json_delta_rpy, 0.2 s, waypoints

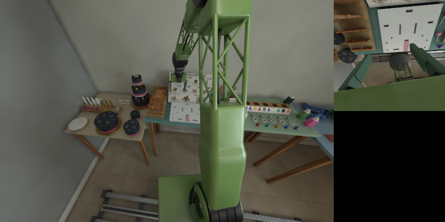R 764 54 1110, 0 0 -100, 0 -100 0, 104. Base. Camera 21 191 1632, 70 -5 -71, -7 -100 0

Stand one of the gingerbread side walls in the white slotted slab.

{"arm": {"position": {"x": -0.1, "y": -1.3, "z": 0.3}, "rotation": {"roll": 0.1, "pitch": -0.1, "yaw": 0.0}}, "base": {"forward": 2.5, "left": 11.3, "turn_left": 2.3}}
